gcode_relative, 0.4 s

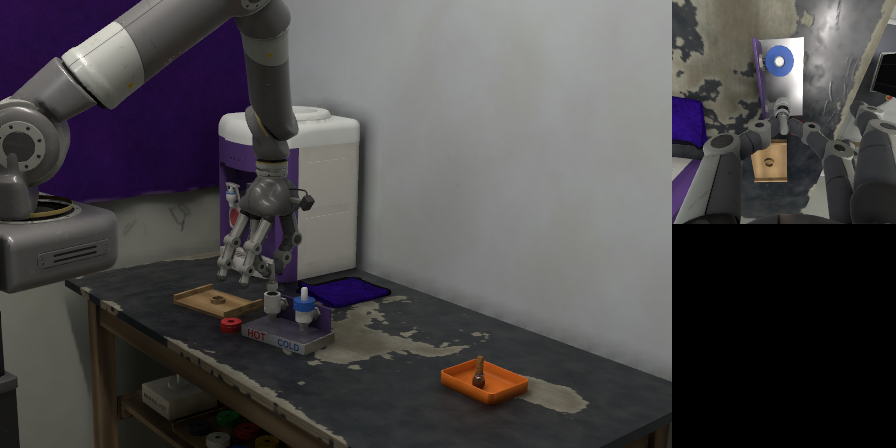R 570 1 142, 0 0 -100, -100 7 0, 7, tips 0 -17 175, 30 95 176, 0 13 177, -30 96 176. Base. Camera -641 -1147 635, 75 61 -24, 64 -77 2

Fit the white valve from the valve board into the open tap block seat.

G91 G1 X0.1 Y-0.7 Z-9.4 A0.0 B0.0 C0.0 S0.0
